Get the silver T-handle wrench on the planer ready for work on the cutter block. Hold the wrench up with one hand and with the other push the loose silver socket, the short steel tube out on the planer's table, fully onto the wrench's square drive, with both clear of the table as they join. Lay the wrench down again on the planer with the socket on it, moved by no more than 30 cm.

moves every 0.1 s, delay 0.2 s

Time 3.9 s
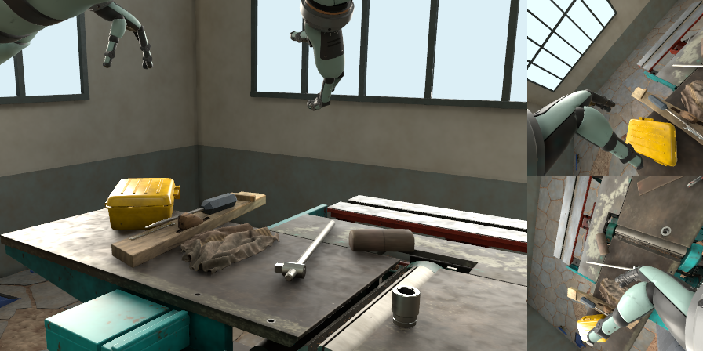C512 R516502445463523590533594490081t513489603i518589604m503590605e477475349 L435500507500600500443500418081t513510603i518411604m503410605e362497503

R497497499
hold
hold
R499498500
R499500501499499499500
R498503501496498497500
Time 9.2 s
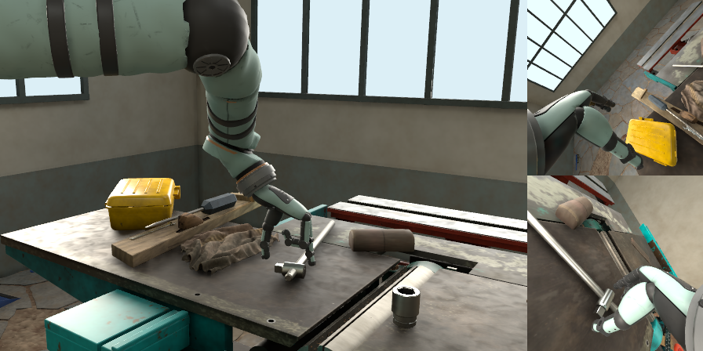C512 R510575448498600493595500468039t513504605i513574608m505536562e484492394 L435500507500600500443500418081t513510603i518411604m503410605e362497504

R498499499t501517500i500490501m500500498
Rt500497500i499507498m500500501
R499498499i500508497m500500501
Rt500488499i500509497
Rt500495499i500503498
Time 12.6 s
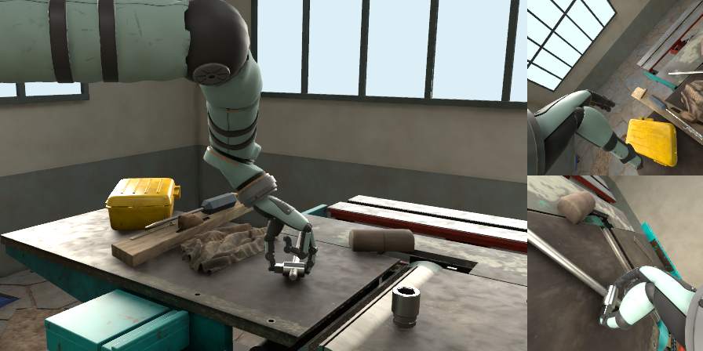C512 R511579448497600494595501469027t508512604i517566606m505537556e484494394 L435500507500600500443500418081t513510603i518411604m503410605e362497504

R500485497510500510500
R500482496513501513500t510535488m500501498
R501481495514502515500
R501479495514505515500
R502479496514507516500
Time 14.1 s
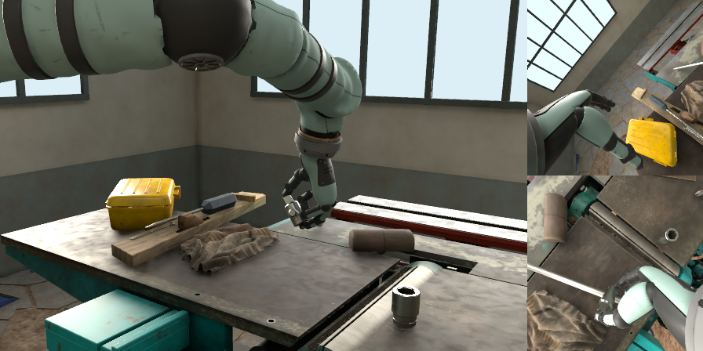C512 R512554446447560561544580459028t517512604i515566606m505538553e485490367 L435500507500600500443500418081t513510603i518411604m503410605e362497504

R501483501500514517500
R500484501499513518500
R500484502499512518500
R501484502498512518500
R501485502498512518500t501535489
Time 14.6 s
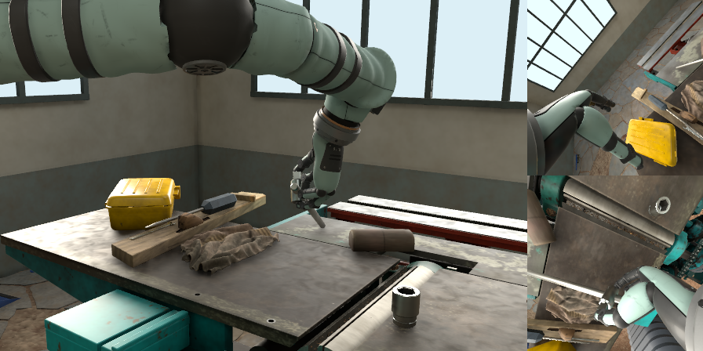C512 R514545448448542575504588453028t518512604i515566606m505538553e486491370 L435500507500600500443500418081t513510603i518411604m503410605e362497504

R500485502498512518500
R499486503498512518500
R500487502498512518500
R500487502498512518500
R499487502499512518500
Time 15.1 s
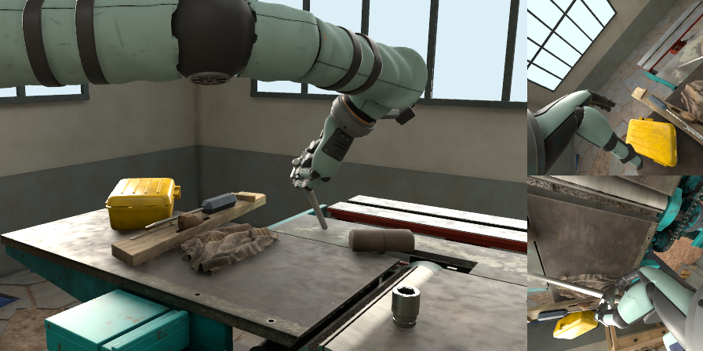C512 R515538450455528585462580454028t517512604i515566606m505538553e486493376 L435500507500600500443500418081t513510603i518411604m503410605e362497504

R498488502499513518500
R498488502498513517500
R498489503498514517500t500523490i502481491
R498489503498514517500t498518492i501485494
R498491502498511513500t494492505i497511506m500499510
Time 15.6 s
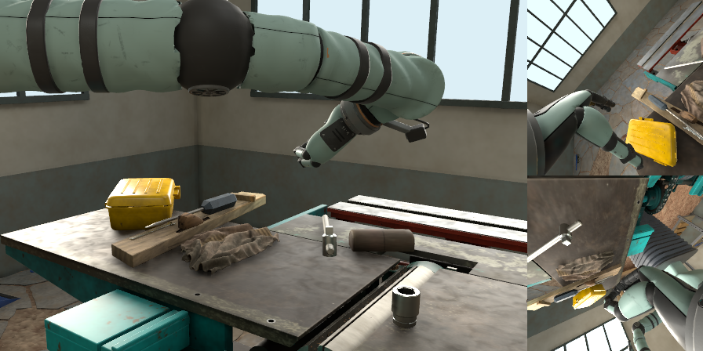C512 R516532451467518593430562464000t518535600i516542599m505538553e486496378 L435500507500600500443500418081t513510603i518411604m503410605e362497504

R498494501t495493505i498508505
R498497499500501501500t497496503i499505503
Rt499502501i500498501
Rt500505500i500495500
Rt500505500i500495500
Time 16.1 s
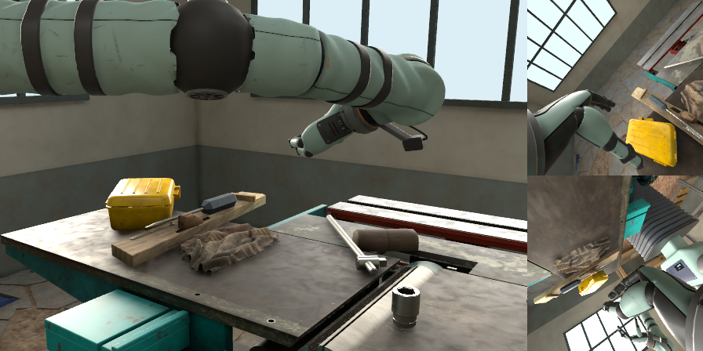C512 R517529453479515597415546474001t513530604i514550605m505537562e486497375 L435500507500600500443500418081t513510603i518411604m503410605e362497504

R498498500500500499500t500495500i499504500
R499499500499498496500t500488500i499511500
R502500500498496491500t500483500i499517500
R505502501497493484500t500481500i500518500
R506504502496491480500t500481500i500518500
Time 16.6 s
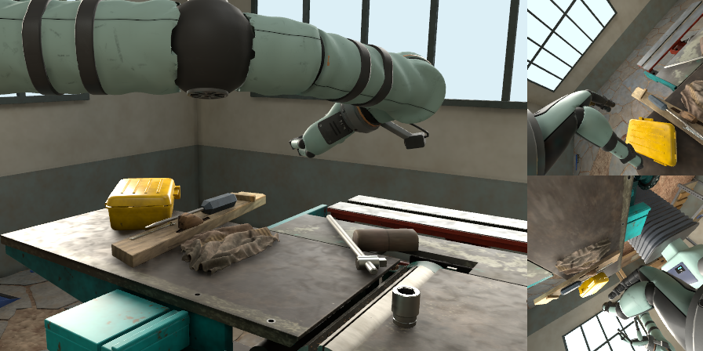C512 R518529453478517596418550472006t513526605i513552606m505537562e486497375 L435500507500600500443500418081t513510603i518411604m503410605e362497504

R508505501496489478500t500481500i500518500
R508504501496488477500t500486500i500514500
R508504502496487477500
R508504502496486478500
R508504502496485478500
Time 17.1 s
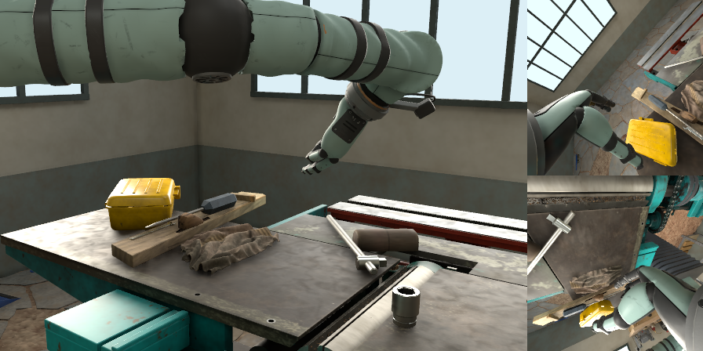C512 R523533453469534589450574455046t513500605i513580606m505537562e486493383 L435500507500600500443500418081t513510603i518411604m503410605e362497504

R507505502496484478500
R507505502495484479500
R507504501495484480500
R507504502496483481500
R507504502496482481500
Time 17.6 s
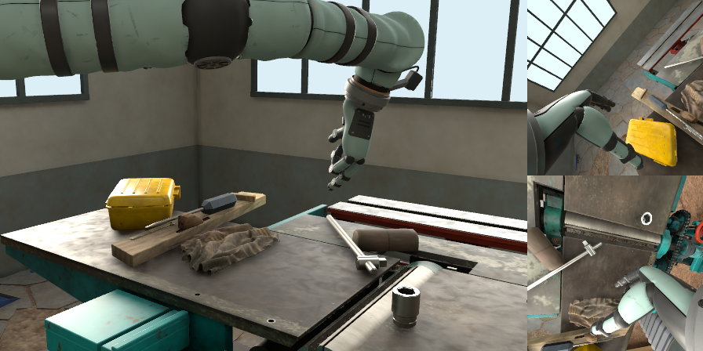C512 R528538454462555575499580441049t513498605i513581606m505537562e485490389 L435500507500600500443500418081t513510603i518411604m503410605e362497504

R506504502495482481500
R506504502495482482500
R507504502495481483500
R506503502494480483500
R506504502494481483500
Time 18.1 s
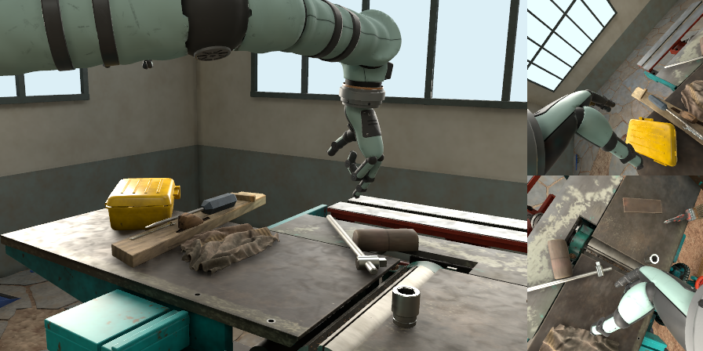C512 R533542455461574555547567442049t513498605i513581606m505537562e484487391 L435500507500600500443500418081t513510603i518411604m503410605e362497504

R506504502494481483500
R505504502493480484500
R505504502493480485500
R506504502493480485500
R506504502492480485500
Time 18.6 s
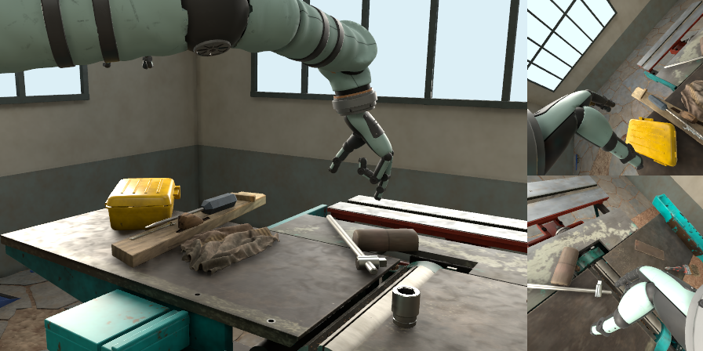C512 R538546455470590531583541461049t513498605i513581606m505537562e484486392 L435500507500600500443500418081t513510603i518411604m503410605e362497504

R505504502492480485500
R504504502491480486500
R504504502491481487500
R504504501492483488500
R502503501495487491500
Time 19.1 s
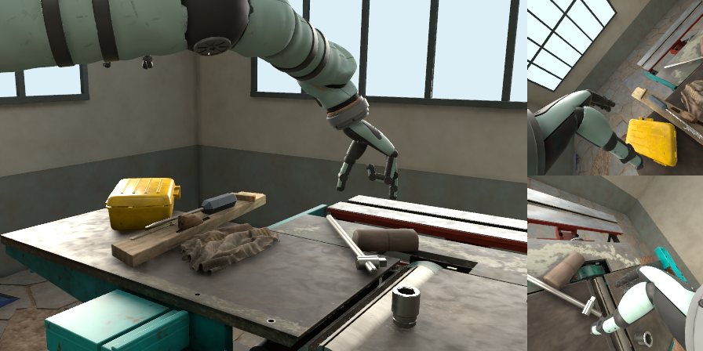C512 R542549456489599507599511494049t513498605i513581606m505537562e484486392 L435500507500600500443500418081t513510603i518411604m503410605e362497504

R501501500497492495500
hold
R498498500500500499500
hold
R498497500500500500500
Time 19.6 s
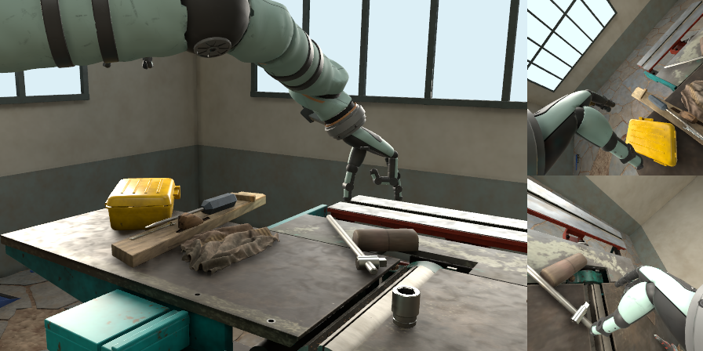C512 R544551456500600498599500510049t513498605i513581606m505537562e484487391 L435500507500600500443500418081t513510603i518411604m503410605e362497504

hold
R498498499
R498500499t500502500i500498500
R499505499t500503500i500497500
R499511499t500501500
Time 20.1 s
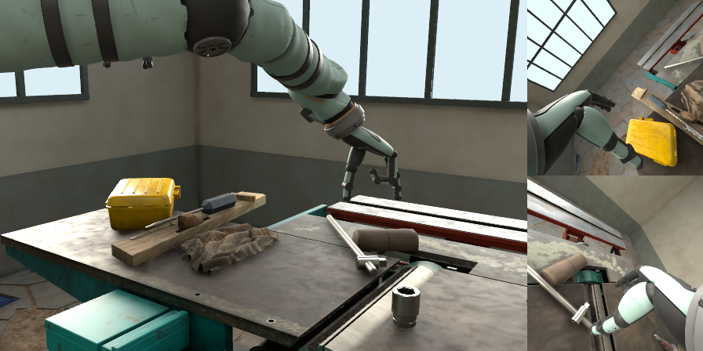C512 R544551456500600498599500510049t513498605i513581606m505537562e484486391 L435500507500600500443500418081t513510603i518411604m503410605e362497504

R499521499t500509501i500492501m500500499
R499528499t500501499i500499499m500499500
R500530500t500508500i500493500m500500499
R500528499t500496499i500504499
R498523499t500496500m500500501
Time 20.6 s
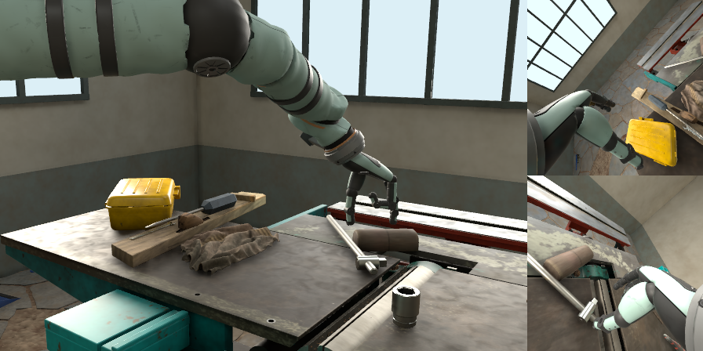C512 R545563456500600498599500510039t513504605i513574606m505536562e484492393 L435500507500600500443500418081t513510603i518411604m503410605e362497504

R498518499500499499500m500500501
R499515498i500501500
R498512499
R498508499
R498503499
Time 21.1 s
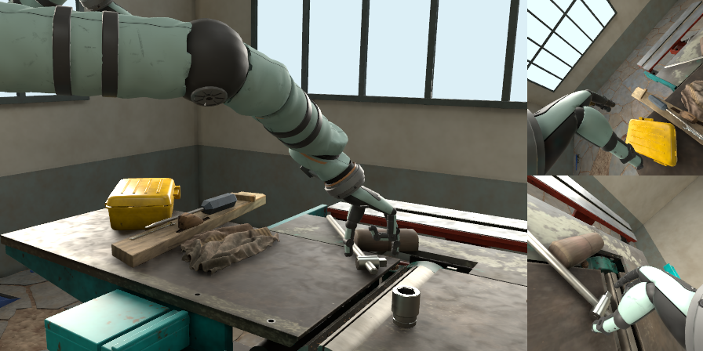C512 R545574456500600498599500511044t513501605i513578605m505537563e484500396 L435500507500600500443500418081t513510603i518411604m503410605e362497504

R498500500
hold
hold
R498498499
hold
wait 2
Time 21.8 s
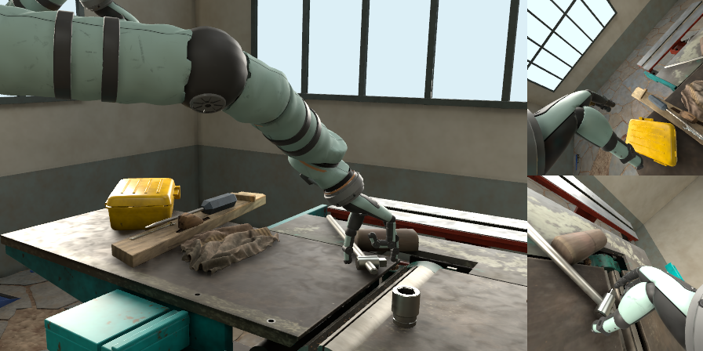C512 R545578456500600498599500511044t513500605i513577606m505537563e483502397 L435500507500600500443500418081t513510603i518411604m503410605e362497504

R497498499
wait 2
R499499499t500499500
R500501500500501500500t500503500i500496500
R499501500
hold
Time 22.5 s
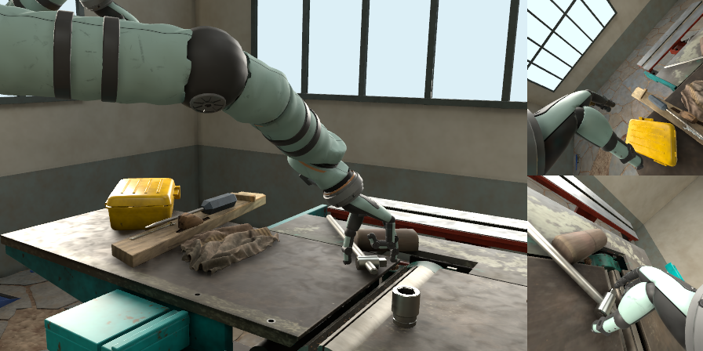C512 R545578456501600498599500511044t513500605i513577606m505537563e483502396 L435500507500600500443500418081t513510603i518411604m503410605e362497504

Rt500503500
Ri500496500m500500499
Rt499500500i500499500m500500499
Rt500503500i500496500m500499500
Ri500496500m500500501
Ri500496500
Rt500503500i500496500
Ri499500500
Rt500503500i500501500
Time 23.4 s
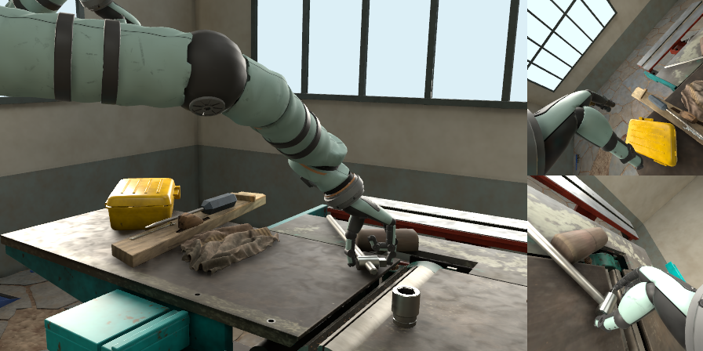C512 R545579456500600498599500510032t513508605i513568606m505537563e483502397 L435500507500600500443500418081t513510603i518411604m503410605e362497504

Rt500503500
Rt500499500
Rt500504499i500494499m500500499
Rt500510499i501488499m500500497
Rt500515498i501484498
Ri501486498m500500497
Rt501517498i502484498m500500497
hold
Rm500500497
Ri501484497
R498497500
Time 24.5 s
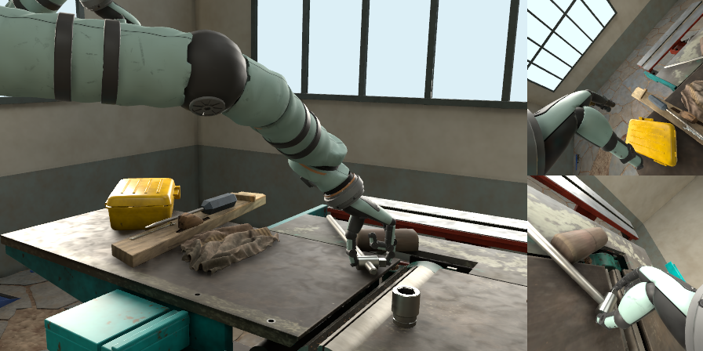C512 R545579456500600498599500510029t513511605i513566606m505537557e483502397 L435500507500600500443500418081t513510603i518411604m503410605e362497504

R496496499m500500498
R494494499499501500500
R491491499497503500500
R487489498497504500500m500501498
R484487497497506500500
R480489494497508500500
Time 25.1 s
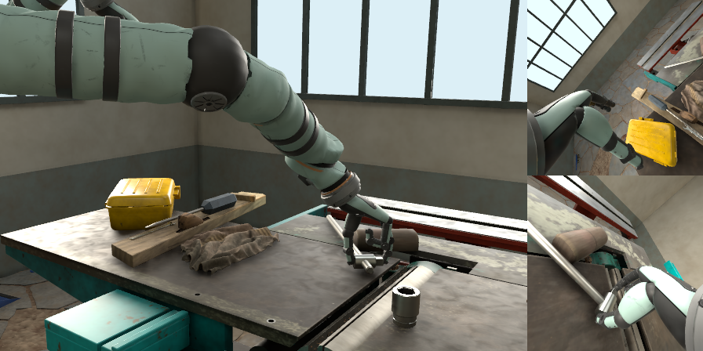C512 R543578455500600496600500508029t513510605i513566605m505537554e483501397 L436500507500600500443500418081t513510603i518411604m503410605e362497504

R476491492498509500500
R474493491498509500500
R472495489499510501500
R472496488499510501500
R472497487499510500500
